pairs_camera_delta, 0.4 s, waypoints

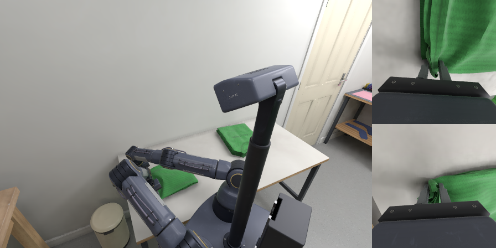R -279 342 1302, 19 75 64, 85 -45 27, 25. L -182 439 1153, 20 77 61, 85 -45 28, 24. Base. Camera 1016, -1 -84 -55

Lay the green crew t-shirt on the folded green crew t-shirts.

R: position x=+6 y=-1 z=+5 rotation rx=+2.8 ry=+3.6 rz=-5.6 grip=-16 | L: position x=+5 y=+1 z=+3 rotation rx=+2.7 ry=+3.7 rz=-5.6 grip=-15 | base forward=+0 left=+0 turn_left=+0.0
